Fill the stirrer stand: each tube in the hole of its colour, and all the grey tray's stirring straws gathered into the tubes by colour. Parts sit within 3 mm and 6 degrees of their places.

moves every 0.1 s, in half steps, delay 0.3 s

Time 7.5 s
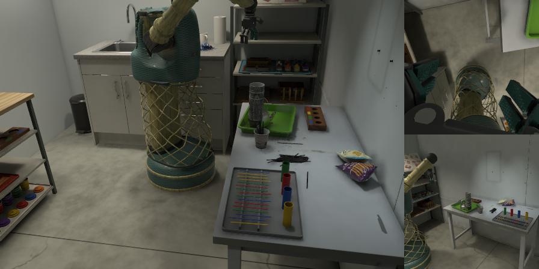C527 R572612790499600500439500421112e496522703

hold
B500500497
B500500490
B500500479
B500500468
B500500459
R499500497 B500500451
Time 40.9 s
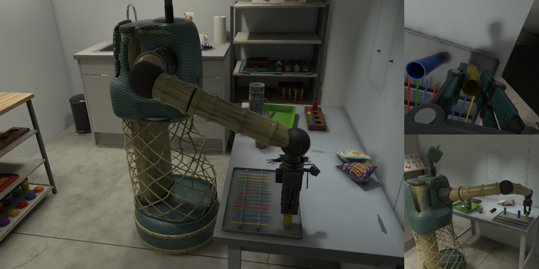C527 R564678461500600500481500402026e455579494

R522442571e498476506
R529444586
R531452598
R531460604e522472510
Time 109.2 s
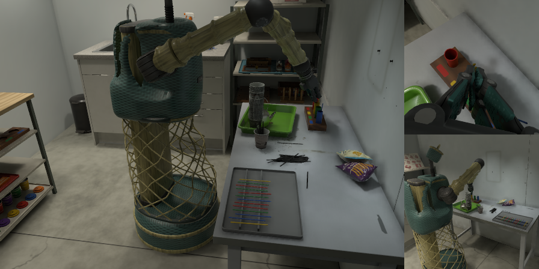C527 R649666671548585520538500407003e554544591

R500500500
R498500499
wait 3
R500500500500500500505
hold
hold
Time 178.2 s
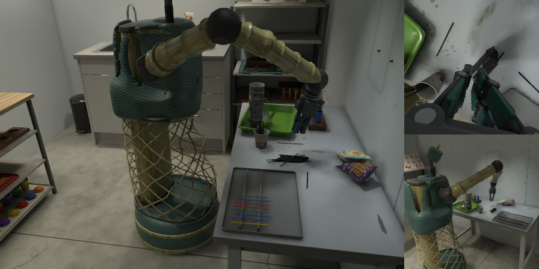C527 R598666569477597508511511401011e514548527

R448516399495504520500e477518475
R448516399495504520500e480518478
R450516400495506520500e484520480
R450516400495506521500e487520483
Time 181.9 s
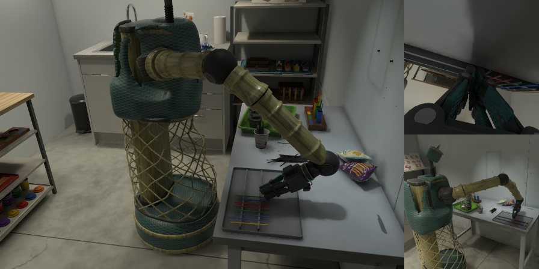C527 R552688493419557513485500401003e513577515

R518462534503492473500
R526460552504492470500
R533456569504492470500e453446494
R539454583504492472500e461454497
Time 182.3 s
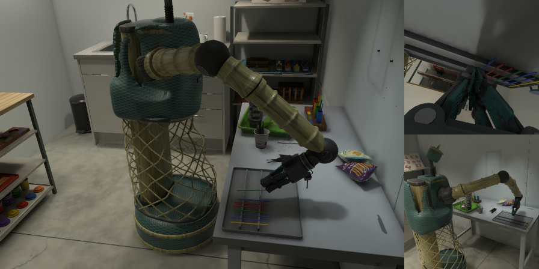C527 R554680497427568510490503401003e504566513

R543456594504492472500
R545460596505494474500
R548462599504494476500e490466511
R548464599504494476500e496472511
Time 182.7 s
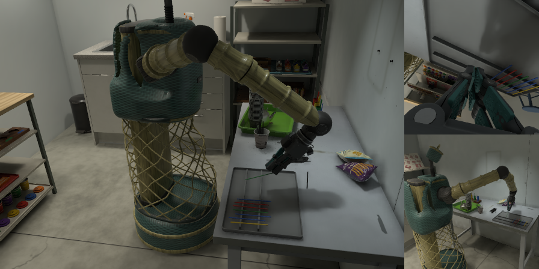C527 R562671514443582507498507400003e496555513

R548468599504496478500e504474514
R548468599503496480500e510474519
R550470600503494480500e514478520
R550470600505494480500
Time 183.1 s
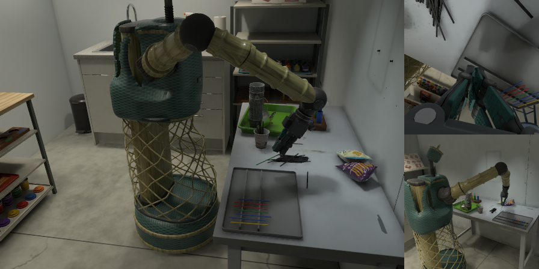C527 R571664532456590507503509400003e495549515

R551470603505494480500
R553472601503496480500e526478528
R552474601503496480500e527484526
R552474599505496480500e529482531
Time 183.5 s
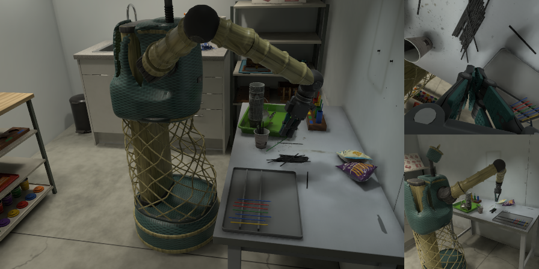C527 R583656557471596507510510401003e500542522

R552474599505494480500e532482535
R552474601505494480500e534482537
R553474601503496480500e537482540
R554474600503496480500e538484543
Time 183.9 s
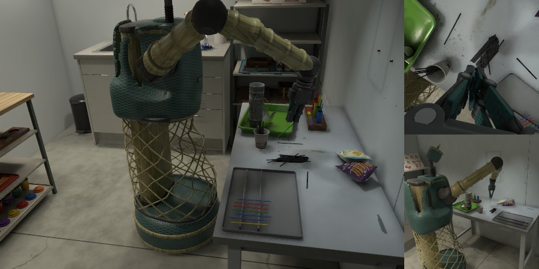C527 R595651578485599508515510402003e507537529

R555476598503494480500e537484545
R557476596503494480500e538484547
R559476599504494478500e540484550
R559478597504494478500e537486551
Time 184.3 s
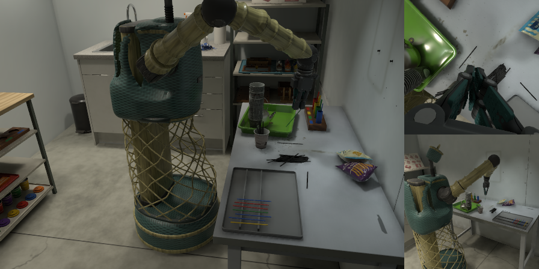C527 R605646597497600509520509402003e513534536

R562480596504494476500e538488554
R564480595505494474500e537486558
R566480595506492472500e534486559
R567480592504492472500e534488561
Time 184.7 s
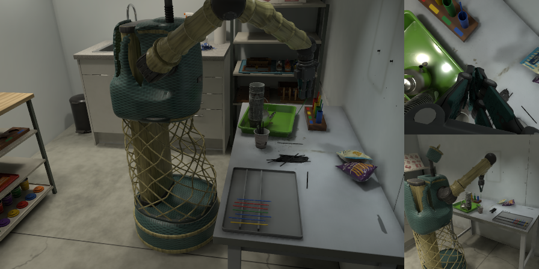C527 R619640620515598511526507404003e524530550

R566484578504492470500e529488557
R562488564504492470500e522486552
R554492546504492472500e516488544
R544494530504494476500
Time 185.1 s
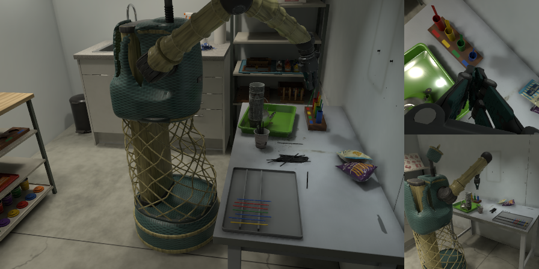C527 R633636639534593515533504406003e531527563

R527498514503496484500
hold
hold
hold
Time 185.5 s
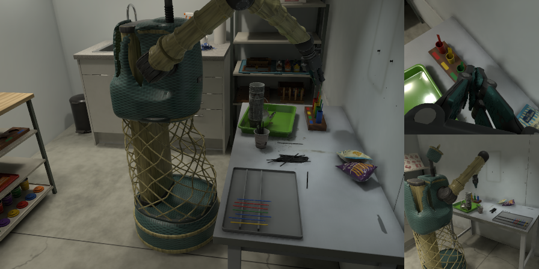C527 R642634647547586519537500407003e533525569

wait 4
R500500500
hold
hold
R502508513
R506516530
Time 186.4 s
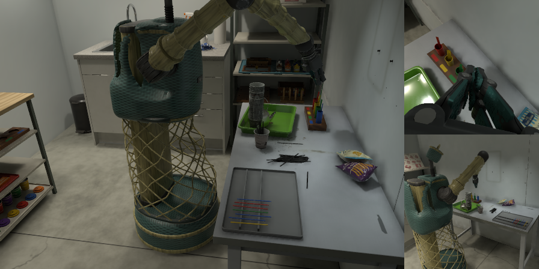C527 R642635646548585520538500407003e533525570

R510524544498500499500
R511530546e528506548
R506538538e526512541
R503544522e522512533
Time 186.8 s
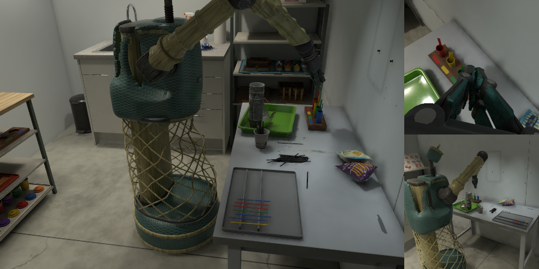C527 R643637650548585520538500407003e535525573

R503552510e522514529
R501558504e522514527
R499566504e523516531
R497570503e523518536
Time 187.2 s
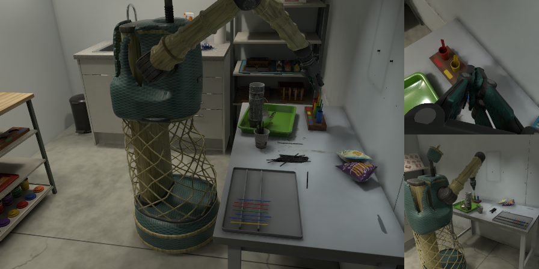C527 R645646657548585519538499407003e541527582

R497568501
R497560501
R496536499
hold
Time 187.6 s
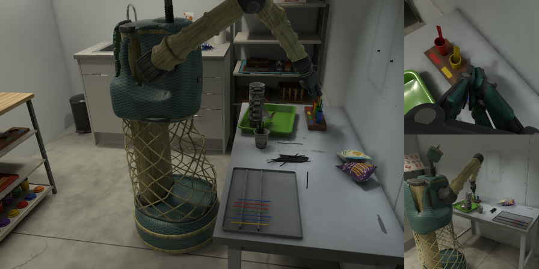C527 R645662658548585519538499407003e547532591

hold
hold
R502500501500500500505
hold
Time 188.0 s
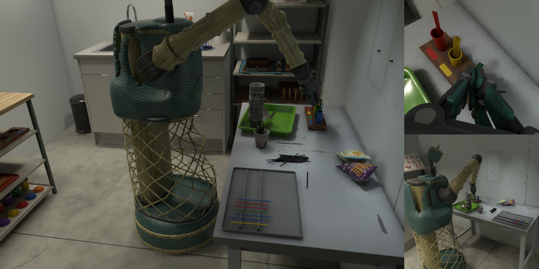C527 R644667657549585519538499407003e548533594

hold
hold
R498496499
R492482497
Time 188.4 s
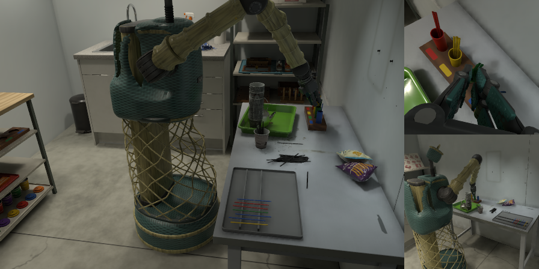C527 R644667657549585519538499407011e549533594

R486468493499500502500
R479464486499504510500
R473470476497508520500
R468478459497508527500
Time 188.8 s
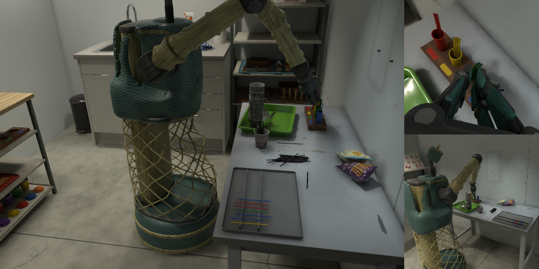C527 R643663657548586519538499407011e546530592

R461482442498506529500e483530405
R453486422498506529500e474526404
R448492407496508530500e470520411
R446498400496508528500e465518418
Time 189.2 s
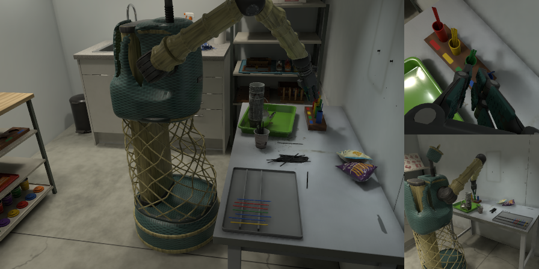C527 R637658650536592515533503406011e544532581

R449502397497508527500e463516424
R450504395498508525500e461514429
R450506394496506522500e462514434
R450510394496506522500e461514437
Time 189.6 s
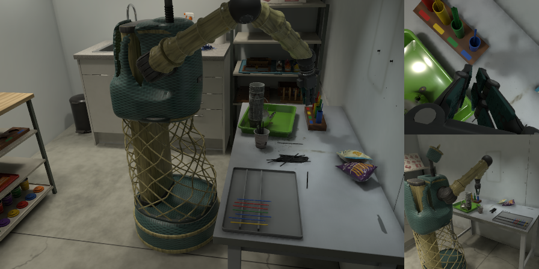C527 R626656631518598512527507404011e537536562

R450510394496506522500e461514442
R452512394496506522500e462516446
R450514394497506520500e461516448
R450514394497506520500e462516451
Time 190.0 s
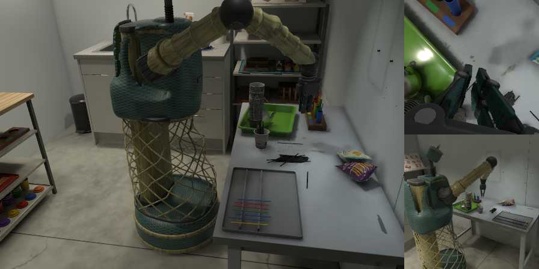C527 R615658608502599510521509403011e528539547

R452514394497506520500e465514456
R454516395495506520500e465516460
R454516395495504520500e466518463
R452518394497504520500e468518463
